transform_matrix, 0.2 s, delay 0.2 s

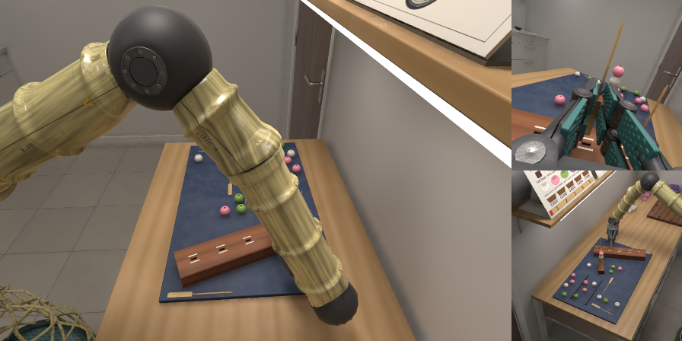R 366 -818 131, 76 65 -1, 65 -76 -1, 11. Base. Camera -141 -918 647, 77 23 -59, 29 -96 0
matrix: 0.011 0.645 0.764 0.366 0.001 -0.764 0.645 -0.818 1.000 -0.006 -0.009 0.131; gripper: 0.011
base: 0.000 0.000 0.000

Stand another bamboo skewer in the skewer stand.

matrix: 0.011 0.646 0.763 0.369 0.001 -0.763 0.646 -0.814 1.000 -0.007 -0.009 0.131; gripper: 0.000
